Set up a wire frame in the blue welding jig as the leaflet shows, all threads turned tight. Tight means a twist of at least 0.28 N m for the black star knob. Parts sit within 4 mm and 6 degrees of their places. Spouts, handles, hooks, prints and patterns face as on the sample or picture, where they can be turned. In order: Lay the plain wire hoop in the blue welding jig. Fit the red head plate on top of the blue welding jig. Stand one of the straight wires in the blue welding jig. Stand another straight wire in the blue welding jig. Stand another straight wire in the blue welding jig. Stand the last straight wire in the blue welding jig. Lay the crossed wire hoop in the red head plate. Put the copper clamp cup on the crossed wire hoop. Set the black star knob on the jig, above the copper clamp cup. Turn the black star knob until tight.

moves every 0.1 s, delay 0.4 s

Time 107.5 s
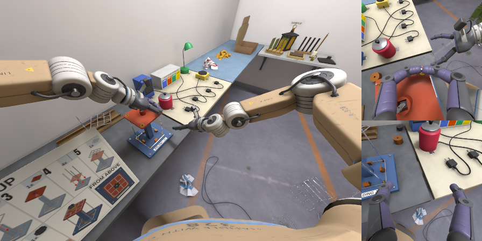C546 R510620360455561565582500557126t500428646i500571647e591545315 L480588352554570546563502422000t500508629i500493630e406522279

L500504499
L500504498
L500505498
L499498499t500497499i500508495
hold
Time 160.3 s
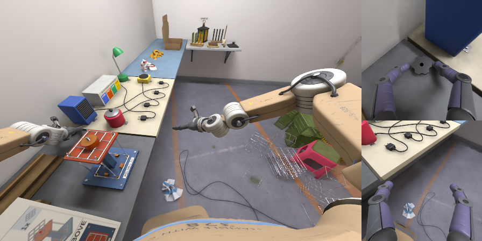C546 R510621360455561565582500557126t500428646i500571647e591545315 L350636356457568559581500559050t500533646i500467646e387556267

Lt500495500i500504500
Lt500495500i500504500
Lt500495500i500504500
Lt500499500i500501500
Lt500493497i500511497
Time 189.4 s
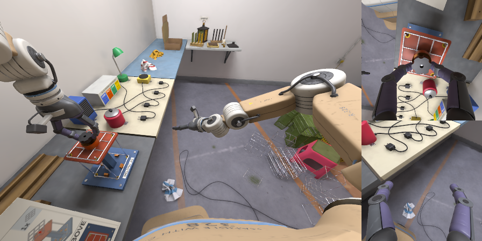C546 R510621360455561565582500557126t500428646i500571647e591545315 L424582309501600500400501495029t500523645i500477646e400495260

L497499498500556500500e501502503
L497499499500556501500
L497499499501556500500e500502503
L497499499501555500500
L497499500500557500500e501502502
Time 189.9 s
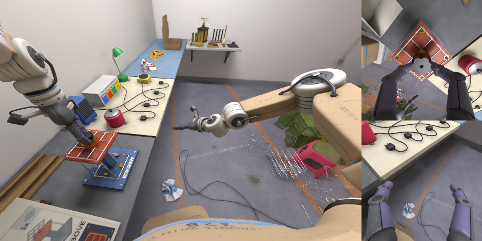C546 R510621360455561565582500557126t500428646i500571647e590545315 L425581309501600500445500584029t500523645i500477646e400495260

L497499500500558500500
L497499500501557500500e500502502
L497499501501556500500
L497499501501557500500e501501502
L498499501501557500500e500503502
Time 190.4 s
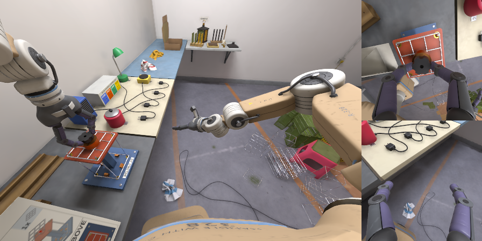C546 R510621361455561565582500557126t500428646i500571647e590545315 L425582309500600499542500591029t500523645i500478646e400496261

L498499501501555500500t500482493i500529487
L499499501500555500500t500492498i500514496
L499499501500556500500t500501500i500499500
L500499501501540500500t500502500i500497500
L500499500501518500500t500503500i500495500
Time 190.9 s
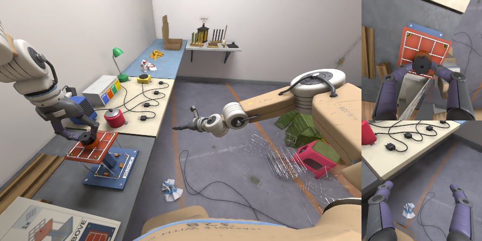C546 R510621361455561565582500557126t500428646i500571647e590545316 L424582309500600500600500499029t500524646i500478646e400495261

L500499499t500506500i500491500
Lt500507500
Lt500505500
Lt500501500i500498500
Lt500499500
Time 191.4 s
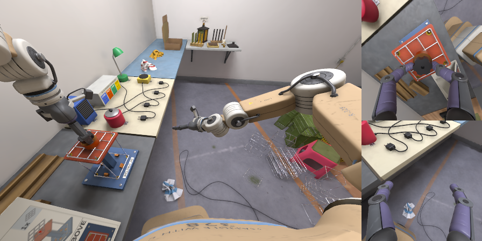C546 R510621360455561565582500557126t500428646i500571647e590545315 L424582309500600500578500437035t500528646i500476646e402493259

L500499499500499500500
L500499499500483500500t500499500
L500499498500462500500
L500499498500448500500
L500499499500444500500
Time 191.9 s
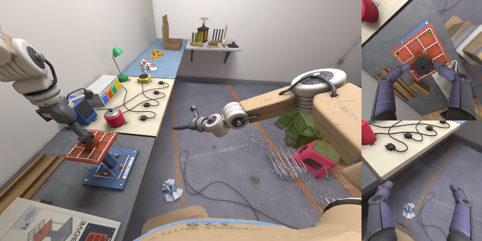C546 R510621360455561565582500557126t500428646i500571647e591545315 L424582309500600500578500437048t500533646i500469646e402493259

L500498499500443500500
L501498499500444500500
L501499499500443500500e499506505
L500499499500444501500
L500499498500443501500e501501502
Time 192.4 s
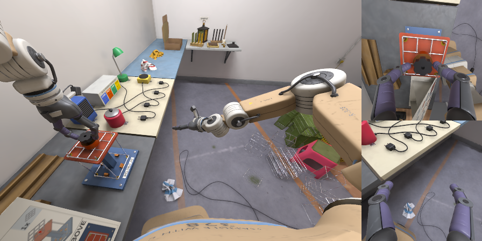C546 R510621360455561565582500557126t500428646i500571647e591545315 L424582309500600500600500509047t500532646i500469646e400496261

L501499498500443500500
L500498498500444500500e502500501
L500499499500443500500e502500501
L500499499500444501500
L501499499500443500500e502500502
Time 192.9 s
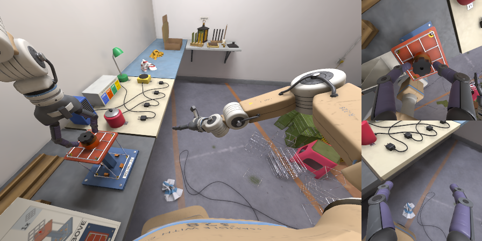C546 R510621360455561565582500557126t500428646i500571647e591545315 L424582309500600500544500590047t500532646i500469646e398499262

L500499498500443500500
L500498498500444500500e502499501
L500499498500443500500
L500498499500443501500e503500501
L500499499500443500500e503500501
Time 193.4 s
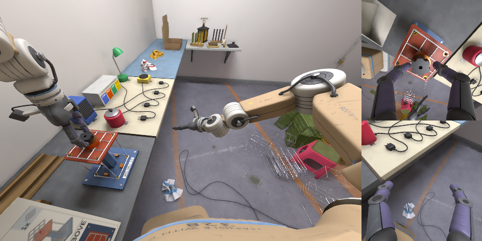C546 R510621360455561565582500557126t500428646i500571647e591545315 L424582309500600500437500578047t500532646i500469646e398499262

L500498499500444500500
L500499498500444500500e501500502
L500499498500443500500
L501499499500444500500e503499501
L500499499500444500500t500498500i500502500
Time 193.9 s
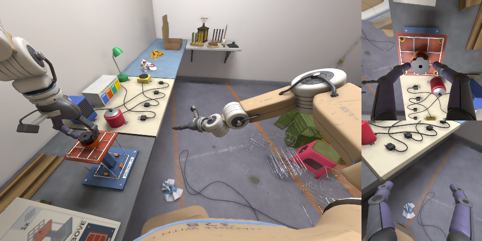C546 R510620360455561565582500557126t500428646i500571647e591545315 L424581309500600500401500486047t500532646i500469646e398499262

L500498498500443500500t500495500i500505500e502499501
L500499498500443500500
L500499498500460500500t500495500i500505500e502501502
L500499499500482500500t500495500i500505500
Lt500495500i500504500
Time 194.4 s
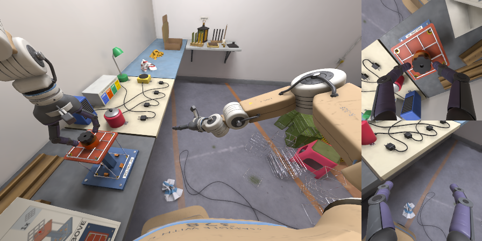C546 R510621360455561565582500557126t500428646i500571647e591545315 L424581309500600500462500408044t500531646i500470646e398499262

Lt500499500i500504500
Lt500501500i500505500
Lt500493498i500508498
Lt500483495i500519493
Lt500475491i500529487
Li500529487
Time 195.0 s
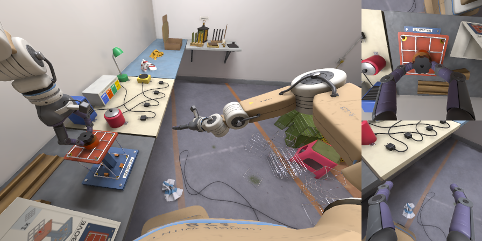C546 R510620360455561565582500557126t500428646i500571647e591545315 L424581309500600500497500400033t500527647i500477647e398499262

Lt500476490i500531486
hold
Lt500477491
L501499500500507500500
L501499500500527500500
L501498500501546500500
L500498499501556500500e506492498
L500499499500558500500
L500499499500557500500
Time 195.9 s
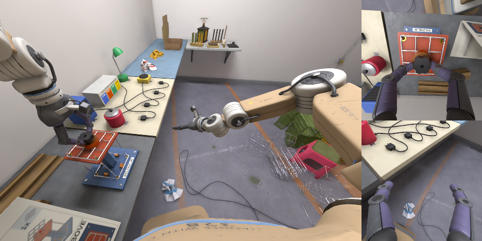C546 R510620360455561565582500557126t500428646i500571647e591545315 L424581309500600500493500400029t500524646i500478646e398499262

L500499499500557500500e503499501
L499499499500557500500
L499499498500557500500e501502503
L499499498500557500500
L499499499500556500500e500502502
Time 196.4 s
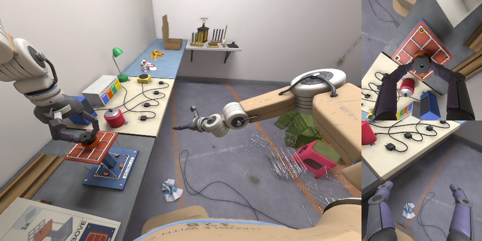C546 R510621360455561565582500557126t500428646i500571647e590545315 L424582309500600500416500446029t500524646i500478646e400496261

L499499498501556500500
L498499498501557500500e500502502
L498499499500556500500
L498499499500556501500e501503503
L497499499501556501500
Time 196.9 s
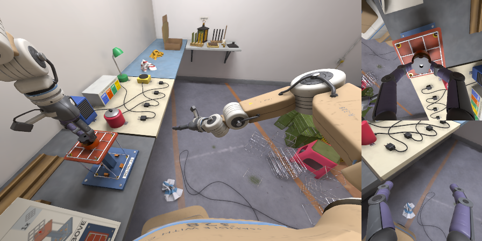C546 R510621360455561565582500557126t500428646i500571647e590545315 L425582309500600499411501545029t500522646i500477646e400496261

L497499499500556500500e501501502
L497499499500556500500
L497499500500557500500e500502502
L497499500501556500500
L497499500501556500500e500501501
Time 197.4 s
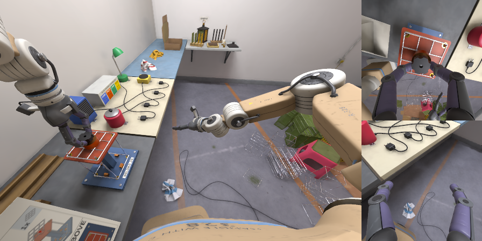C546 R510621360455561565582500557126t500428646i500571647e590545315 L425582309500600500493500600029t500522646i500476646e400496261

L497499501501556500500
L497499501501556500500e500502502
L497499501501556500500
L498499502501556500500t500486495i500522492
L498499502500557500500t500496499i500505499
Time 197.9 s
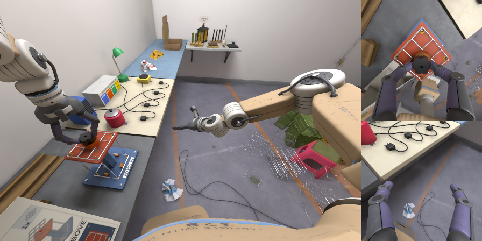C546 R509621361455561565582500557126t500428646i500571647e590545316 L425582309500600499582500557029t500522646i500477646e400496261

L499499502500549500500t500501500i500498500
L500499501501529500500t500502500i500495500
L500499500t500504499i500492500
Lt500506499i500491500
Lt500506499i500494500
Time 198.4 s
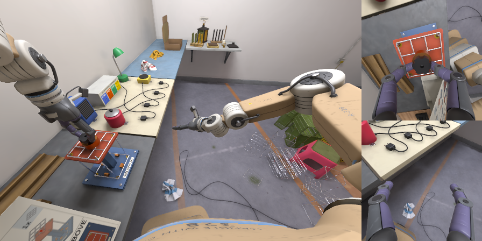C546 R510621361455561565582500557126t500428646i500571647e590545316 L424582309500600499587500451031t500525646i500478646e402494261

Lt500504500i500497500
Lt500501500
L500498498t500499500
L500498497
hold
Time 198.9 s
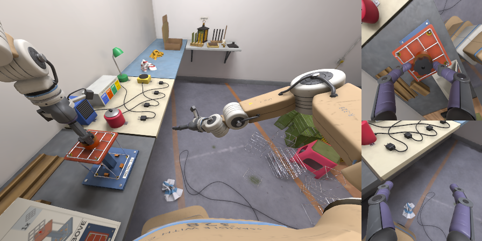C546 R510621360455561565582500557126t500428646i500571647e591545315 L424582309500600500578500437046t500532646i500469646e402493260

hold
hold
L500499499500477500500
L500499499500454500500
L500500499500444500500
L500500499500444500500
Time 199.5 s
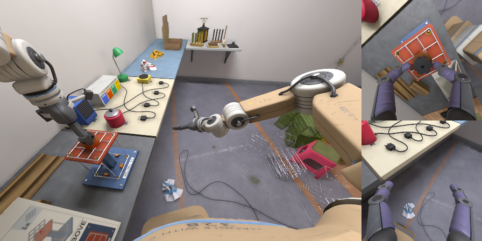C546 R510621360455561565582500557126t500428646i500571647e591545315 L424582309500600500578500437048t500532646i500468646e402493259

L501499498500442500500
L500498498500443500500
L500499499500442500500
L500499499500442500500e501503503
L501499499500443500500
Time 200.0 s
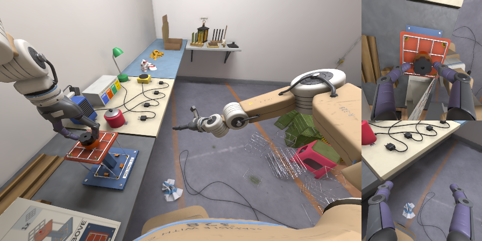C546 R510621360455561565582500557126t500428646i500571647e591545315 L424582309500600500597500526048t500532646i500468646e399497261

L501499498500444501500e503500502
L500500498500444501500e503500502
L500499499500443500500
L500499499500443500500e502500502
L500499499500443500500
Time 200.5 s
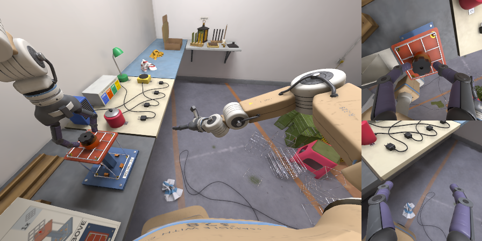C546 R510621360455561565582500557126t500428646i500571647e591545315 L424582309500600500536500593048t500532646i500468646e398499262

L500498498500443500500e503499501
L500499498500444500500
L500499499500444501500e502500502
L500499499500443500500e502500502
L500499499500442500500e502500501
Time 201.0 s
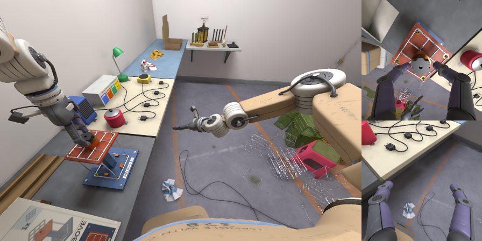C546 R510621360455561565582500557126t500428646i500571647e591545315 L424582309500600500437500578048t500532646i500468646e398499262

L501499498500442500500e502501501
L501499498500442500500
L500499498500442500500e501500502
L499499499500443500500
L500498499500443500500t500496500i500505500e502501502
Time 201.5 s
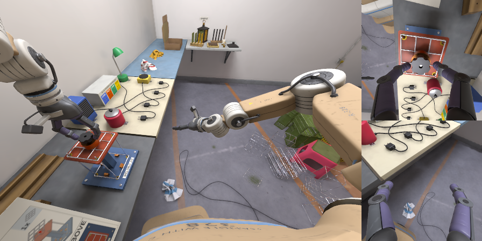C546 R510621360455561565582500557126t500428646i500571647e591545315 L424582309500600500401500486048t500532646i500468646e398499262

L500499498500443500500e502502502
L500499498500446501500t500496500e503498501
L500499499500467500500t500496500i500505500
L501499499501487500500t500496500i500505500
Lt500496500
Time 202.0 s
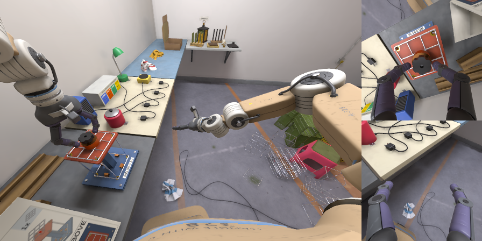C546 R510621360455561565582500557126t500428646i500571647e591545315 L424582309500600500463500407044t500531646i500470646e398499262

Lt500501500i500505500
Li500501500
Lt500492498i500511497
L500499498500504500500t500483495i500522491
L500499498500523500500t500477492i500531486
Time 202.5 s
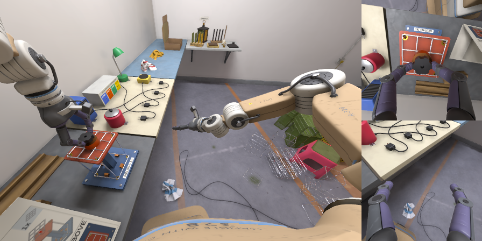C546 R510621360455561565582500557126t500428646i500571647e591545315 L424582309500600500503500400034t500527646i500477647e398499262

L500499498500544500500e507494499
L500498499500555500500t500479492i500531486
L500498499500558500500
L499498499500557500500
L499498498500557500500e504499502
L499499498500558500500e501503504
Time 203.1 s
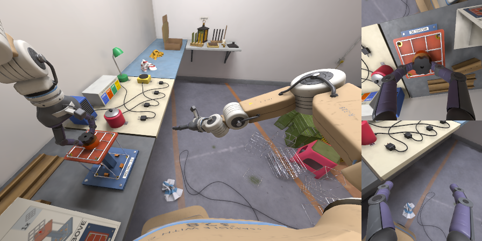C546 R510621360455561565582500557126t500428646i500571647e591545315 L424582309500600500461500408029t500524645i500478646e398498261

L499499498500557500500
L499498498500556500500e502501502
L499498498500557500500
L498499499500558500500e501502503
L498499499500557500500
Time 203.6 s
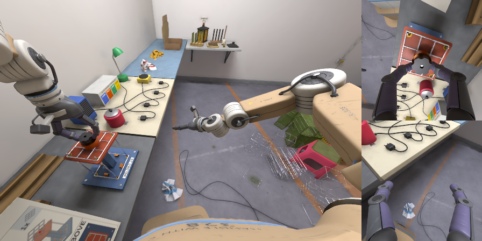C546 R510621360455561565582500557126t500428646i500571647e590545315 L425582309500600500401500488029t500523645i500478646e399496261

L498499499501556500500e502500502
L498499499501558500500e501502502
L498499499501557500500
L498499499500558500500e501502502
L498499499500558501500
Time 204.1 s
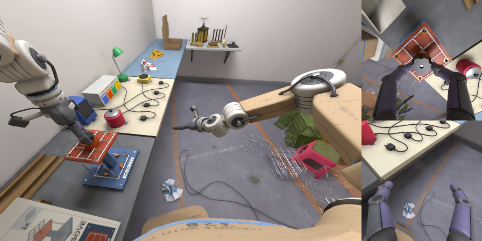C546 R510621360455561565582500557126t500428646i500571647e590545315 L425582309501600499438501579029t500523645i500477646e400496261

L498499500501555500500e500503503
L500499499500493500500e500502502
hold
hold
hold
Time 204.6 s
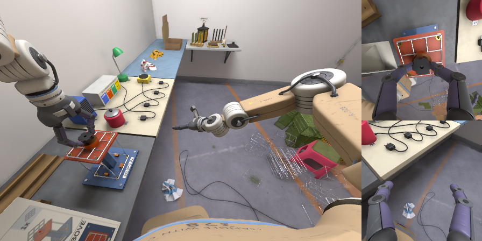C546 R510621360455561565582500557126t500428646i500571647e590545315 L424582309500600499544501590029t500523645i500477646e400496261

hold
L500499499500503500500
L500499499500507500500t500477490i500537481
L500499499500508500500t500476490i500538480
L501499499500508500500i500539480
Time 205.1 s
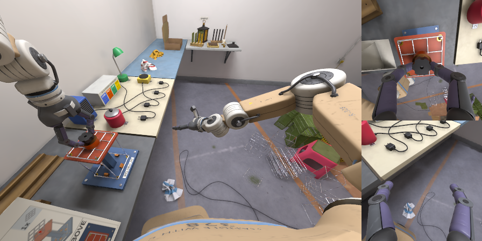C546 R510621360455561565582500557126t500428646i500571647e591545315 L425582309500600499521501598029t500523645i500478646e400496261

L501499499500509500500
L500499498500509500500
L500499498501510500500e498504502
L501499499500510500500
L501499499500508499500
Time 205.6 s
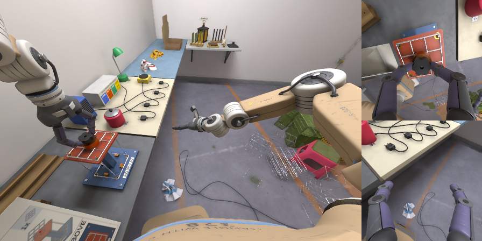C546 R510621360455561565582500557126t500428646i500571647e591545315 L425582309500600499534501594029t500523645i500478646e401495261

L500499498501497500500
hold
hold
hold
hold
